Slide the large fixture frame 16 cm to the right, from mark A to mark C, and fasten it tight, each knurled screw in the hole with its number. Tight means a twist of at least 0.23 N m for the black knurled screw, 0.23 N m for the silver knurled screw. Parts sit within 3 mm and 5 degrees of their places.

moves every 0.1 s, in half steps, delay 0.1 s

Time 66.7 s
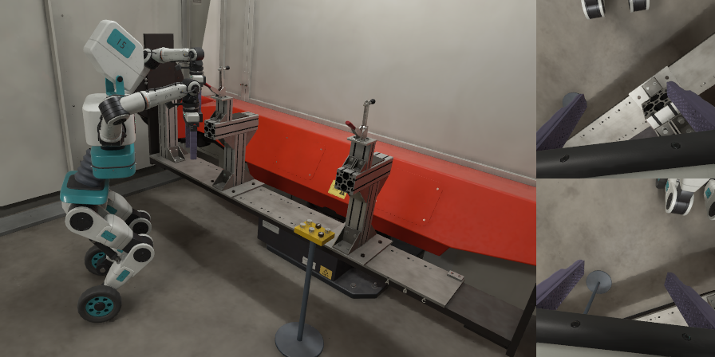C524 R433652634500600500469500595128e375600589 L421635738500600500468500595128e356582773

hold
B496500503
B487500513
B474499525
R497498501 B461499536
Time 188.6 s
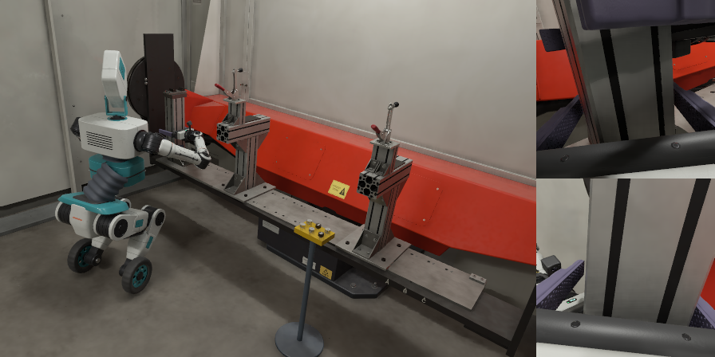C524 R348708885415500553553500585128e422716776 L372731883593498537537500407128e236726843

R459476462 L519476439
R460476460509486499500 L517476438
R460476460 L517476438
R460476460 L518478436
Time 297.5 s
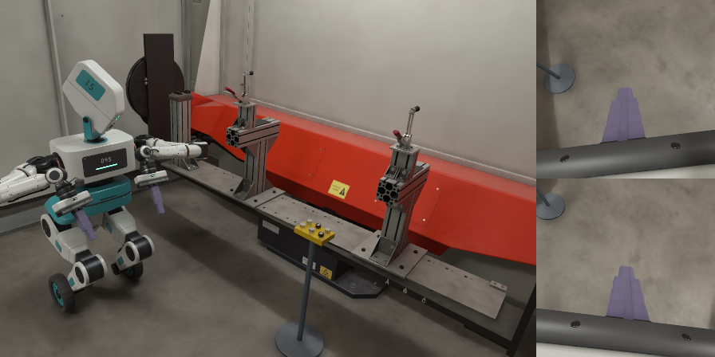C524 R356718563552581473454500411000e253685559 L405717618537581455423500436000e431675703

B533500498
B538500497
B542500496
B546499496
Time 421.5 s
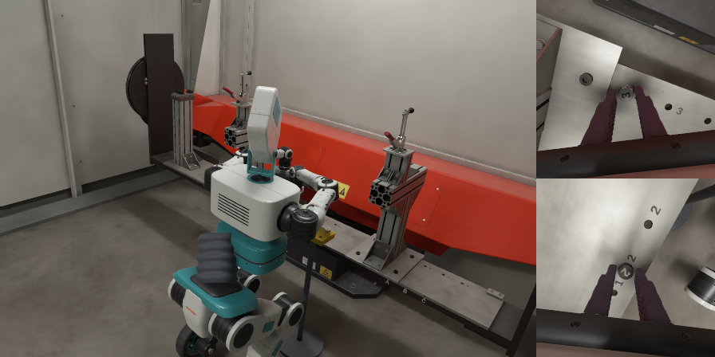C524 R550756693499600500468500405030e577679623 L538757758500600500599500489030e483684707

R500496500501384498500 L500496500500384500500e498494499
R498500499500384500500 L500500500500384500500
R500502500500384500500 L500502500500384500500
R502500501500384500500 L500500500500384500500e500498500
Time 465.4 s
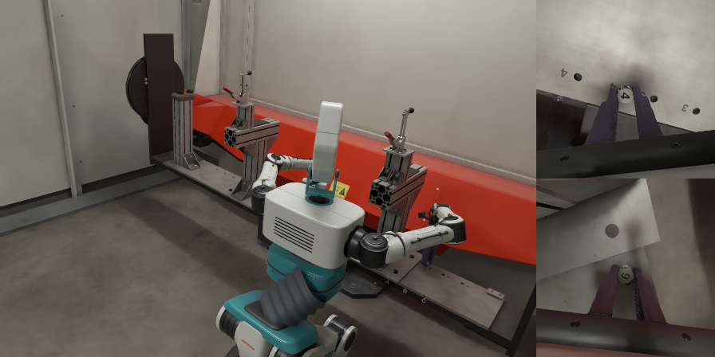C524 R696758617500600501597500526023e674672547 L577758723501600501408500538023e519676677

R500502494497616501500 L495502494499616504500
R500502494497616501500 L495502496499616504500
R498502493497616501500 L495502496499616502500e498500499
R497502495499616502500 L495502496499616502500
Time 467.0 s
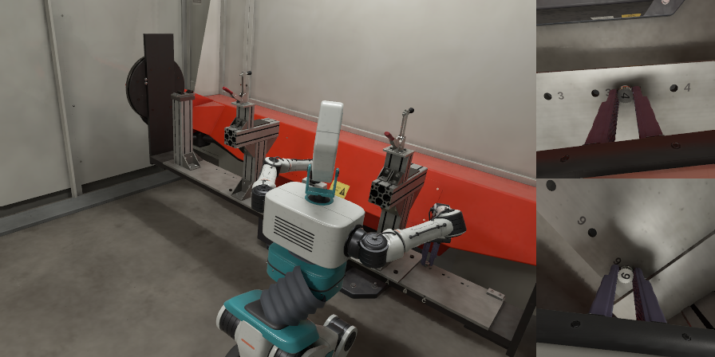C524 R696758617500600500400500502023e672667549 L577758723500600500578499437023e518680677

R499500497499500502500
hold
hold
R499502497497500501510 L498502499499500502510
R499502497497500501507 L498502499499500502507
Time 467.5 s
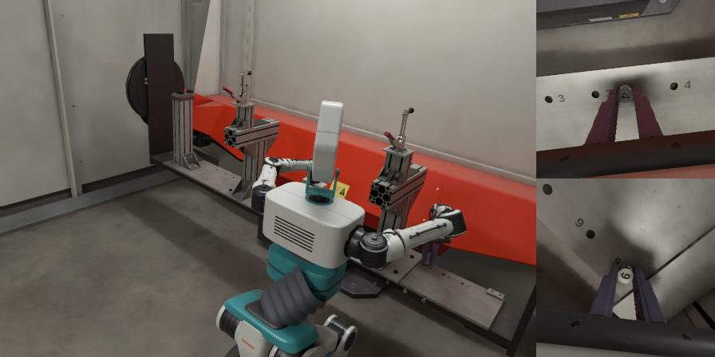C524 R696758617500600501400500504023e672667549 L577758723500600500577500436023e518680677

hold
R500500500500498500500
hold
hold
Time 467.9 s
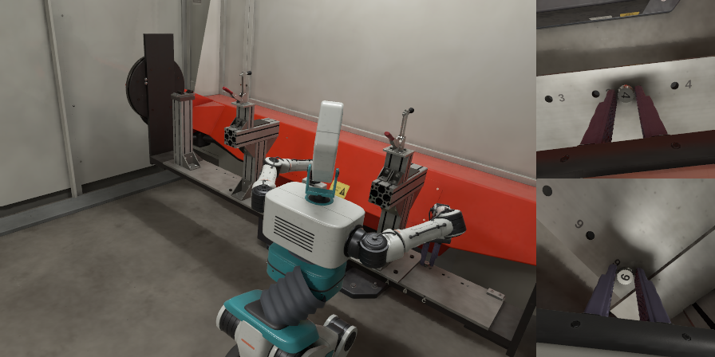C524 R696758616500600500400500503030e672667549 L577758723500600499577500436030e518680677

R499498502500492500500 L502498501500492500500
R499494502500450500500 L502492501500450500500
R500488500500406500500 L502486501502406501500e501484498
R501486498500388500500 L502484501502388501500e501480498
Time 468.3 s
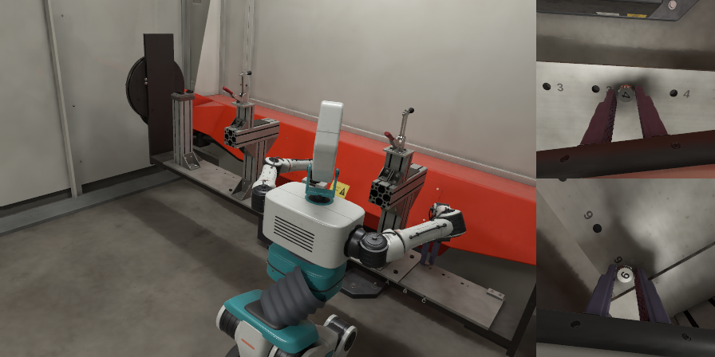C524 R696757617500600500403500477030e672667549 L577757723500600499591500459030e518680677

R500488500500384500500 L502486501501384498500e498488499
R499494502500384500500 L502494501501384498500e498492499
R502500501500384500500 L500500500500384500500
R502500501500384500500 L500500500500384500500
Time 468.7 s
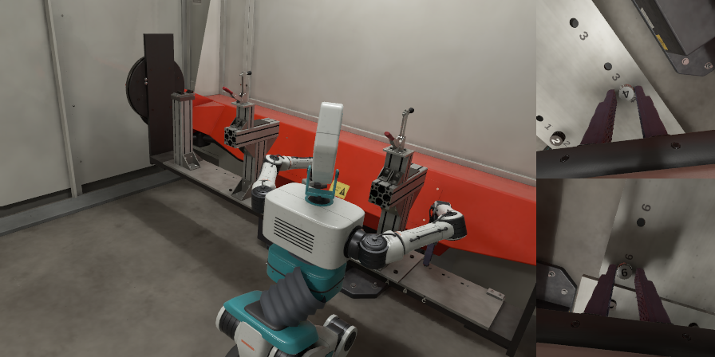C524 R696755617500600500457500410030e673669548 L577755723500600500589500545030e518677677

R501502498500384500500 L500500500500384500500
R500500500500384500500 L500500500498384499500e504494499
R500500500500384500500 L500500500498384499500
R500500500500384500500 L500500500500384500500
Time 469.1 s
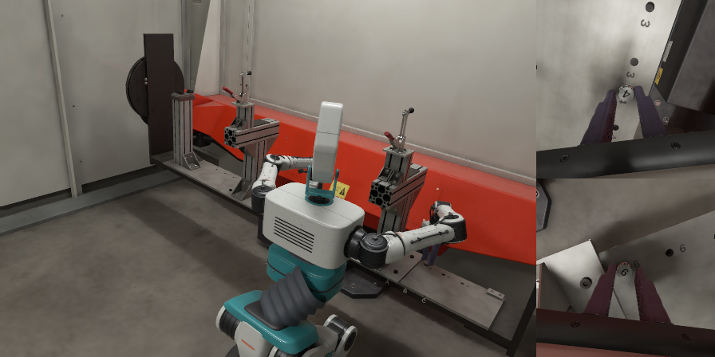C524 R696755617500600500544500410030e674671547 L577755723500600500521500598030e518677677

R500500500500384500500e501502498 L501500498500384500500e502494501
R500500500500384500500 L500500500500382500500
R500500500500384500500 L500500500500382500500
R500500500500384500500 L500500500500384500500e501494498
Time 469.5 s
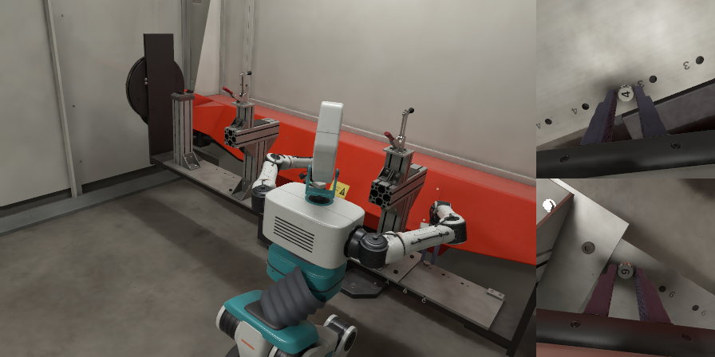C524 R696755617500600500598500478030e674673546 L577755723500600500436500577030e518676677

R499500502500384500500 L500500500500384500500
R500500500500384500500 L500500500500384500500e505488497
R500500500500384500500 L498502499498384499500
R500502500500382500500 L500500500500384500500
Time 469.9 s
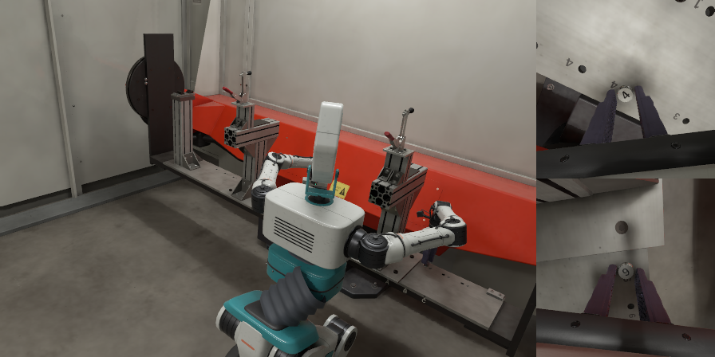C524 R696755617500600500578500563030e674675546 L577755723500600500400500498030e519674677

R500506500500382500500e501506503 L500506500500384500500
R500510500498384499500 L500508500500384500500
R500508500500384500500 L500510500501384498500e502496501
R500508500500384500500 L500510500501384498500e503490499
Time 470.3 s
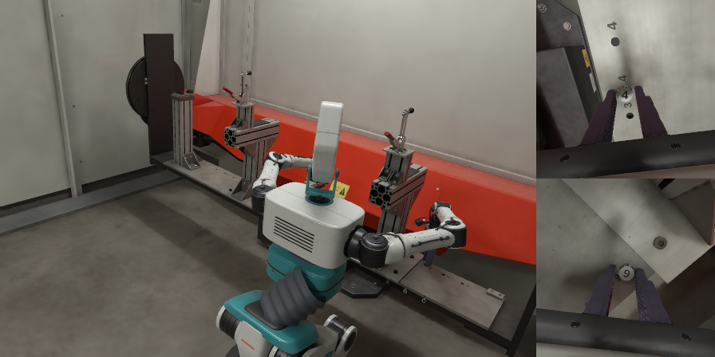C524 R696756617500600500499500600030e675676546 L577756723500600500439500420030e520674677

R500508500500384500500 L501506498500384500500
R500506500498384499500 L500504500500384500500
R500502500500400500484 L500502500500400500484
R500500500500484500500e499494502 L500500500500484500500
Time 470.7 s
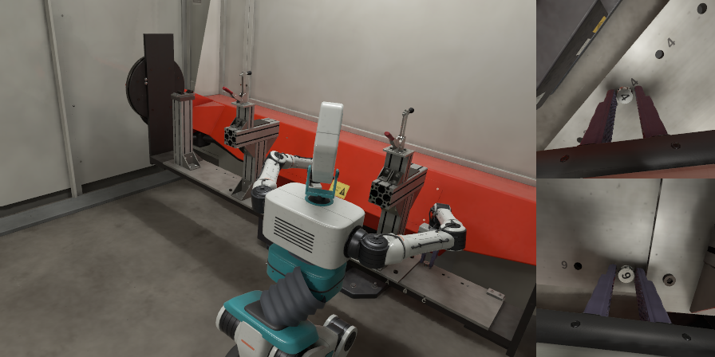C524 R696758617500600500422500563030e675679545 L577758723500600500523500403030e521673676

R500500500500572500500 L500500500500572500500
R500500500500610500500 L500500500500610500500e496500499
R503500499500616500500 L500500500500616500500
R503500499500616500500 L501500498500616500500
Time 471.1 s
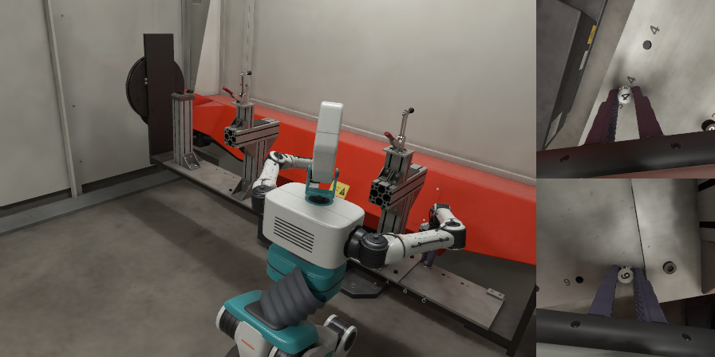C524 R696758617500600500463500593024e675678546 L577758723500600500472500404024e520673677

R503500499500616500500 L501500498500616500500
R503500499500616500500e499490502 L499500496499616502500e500504500
R501500496500618500500 L499500496499616502500
R501500496498618499500 L499500496497618501500
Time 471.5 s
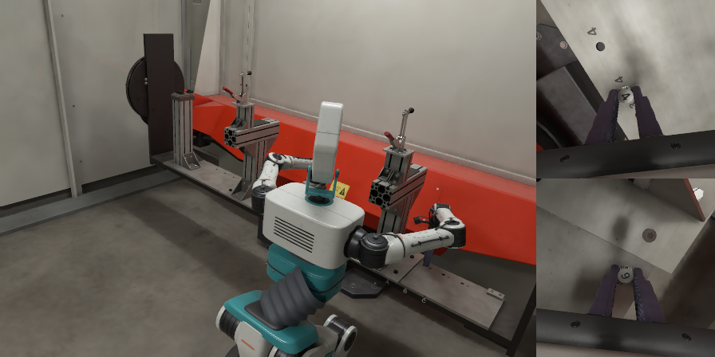C524 R696758617500600500549500587024e674677546 L577758723500600501408500462023e520675677

R501500496498616499500 L499500496497618501500e498506499
R501500496500616500500 L499500496499616502500
R501500496500616500500 L497500495499616502500e498500499
R501500496500616500500 L497500495497616501500
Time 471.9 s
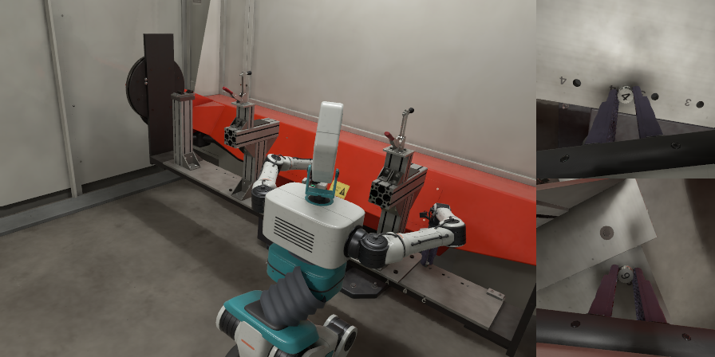C524 R696758617500600501599500516024e674675546 L577758723500600501413500549023e519676677

R499500496497618501500e497490503 L497500497499616502500
R499500496499618502500 L497500497499616502500
R499500496500616500500 L497500497499616502500
R499500496499616502500 L497500497499616502500e502504501
